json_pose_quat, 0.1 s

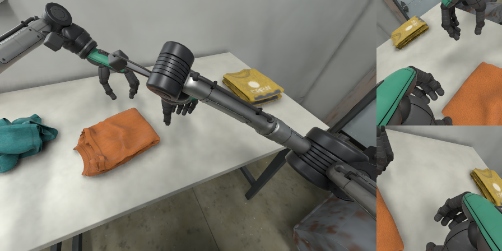R 499 14 107, 4 18 -98, 93 -37 -4, 37, tips 15 21 124, 21 73 125, 4 73 125, -13 74 122, -28 76 109. L 599 170 107, -18 0 -98, -18 98 4, 37, tips 15 -21 124, 21 -73 125, 4 -73 125, -13 -73 122, -28 -75 110. Base. Head -4 36. Camera 176 -6 421, 67 -6 -74, -7 -100 1
{"right": {"position": [0.499, 0.014, 0.107], "rotation": [0.067, -0.826, -0.555, -0.067], "gripper": 0.037, "thumb": [0.015, 0.021, 0.124], "index": [0.021, 0.073, 0.125], "middle": [0.004, 0.073, 0.125], "ring": [-0.013, 0.074, 0.122], "little": [-0.028, 0.076, 0.109]}, "left": {"position": [0.599, 0.170, 0.107], "rotation": [0.090, 0.090, -0.992, -0.010], "gripper": 0.037, "thumb": [0.015, -0.021, 0.124], "index": [0.021, -0.073, 0.125], "middle": [0.004, -0.073, 0.125], "ring": [-0.013, -0.073, 0.122], "little": [-0.028, -0.075, 0.110]}, "base": [0.000, 0.000, 0.000], "head": [-0.068, 0.630]}

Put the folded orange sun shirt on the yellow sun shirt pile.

{"right": {"position": [0.494, 0.042, 0.100], "rotation": [0.080, -0.845, -0.525, -0.070], "middle": [0.004, 0.073, 0.126], "ring": [-0.013, 0.073, 0.122], "little": [-0.028, 0.075, 0.109]}, "left": {"position": [0.602, 0.162, 0.101], "rotation": [0.102, 0.095, -0.990, -0.020]}}
